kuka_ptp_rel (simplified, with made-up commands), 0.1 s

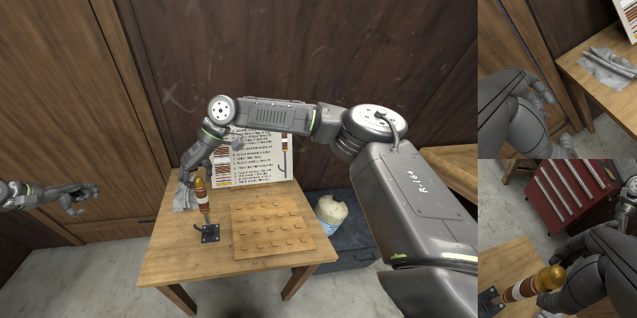R joints 103 25 -94 92 126 -64 -46, 463 27 297, 2 -2 -100, -29 96 -2, 35, tips 12 16 105, 20 63 106, 5 63 106, -8 34 56, -18 33 50. L joints 88 79 -94 93 111 -48 -3, 523 370 201, -9 -33 -94, -97 26 0, 26, tips 13 -13 91, 13 -66 91, 6 -37 63, -8 -33 55, -18 -33 50. Torso joints 719. Base. Camera 139 -17 621, 76 -16 -62, -21 -98 0

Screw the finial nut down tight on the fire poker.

R: PTP_REL {A1 0.64, A2 -0.17, A3 -0.97, A4 -0.25, A5 1.23, A6 -0.24, A7 -1.70}
R: GRIP(34.7)
L: PTP_REL {A1 0.03, A2 0.01, A3 -0.01, A4 0.10, A5 -0.10, A6 0.01, A7 0.12}
L: GRIP(25.4)
